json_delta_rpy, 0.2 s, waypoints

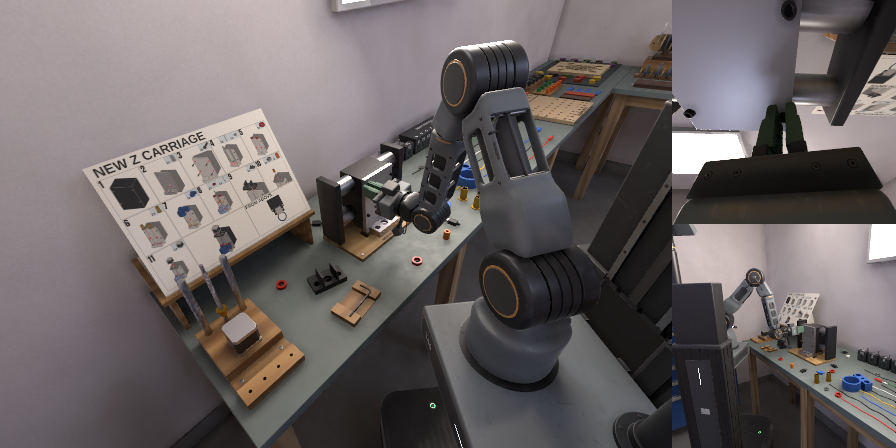R 237 -445 174, 66 -75 -1, 73 65 -22, 8. Base. Camera 337 301 637, 0 -80 -61, -100 6 -8

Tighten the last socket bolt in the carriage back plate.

{"arm": {"position": {"x": 0.5, "y": 1.4, "z": -1.9}, "rotation": {"roll": 41.0, "pitch": -35.9, "yaw": -14.0}, "grip": 0.00}, "base": {"forward": 0.1, "left": 0.0, "turn_left": 0.0}}
